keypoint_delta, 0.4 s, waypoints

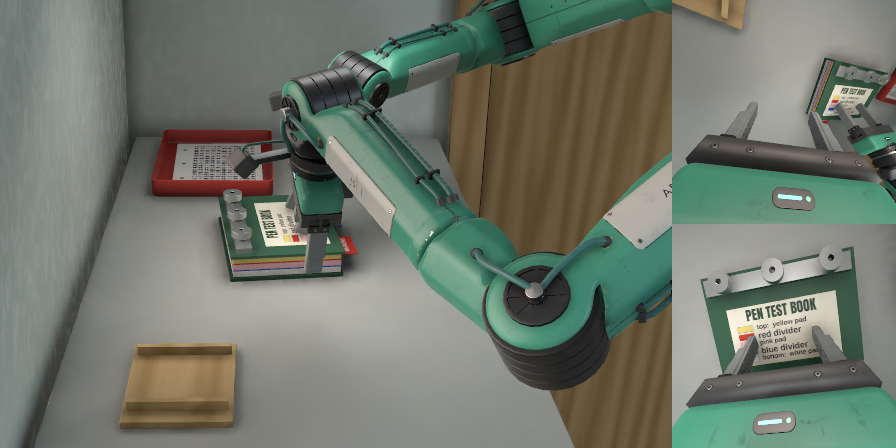R -37 616 1493, -38 92 -6, -17 0 99, 80. L -20 546 1247, -7 93 37, -18 -38 91, 75. Base. Camera 668, 1 39 92, 100 -3 0

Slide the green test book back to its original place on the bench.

R500508500502500496500499505 L500500500 B500500500
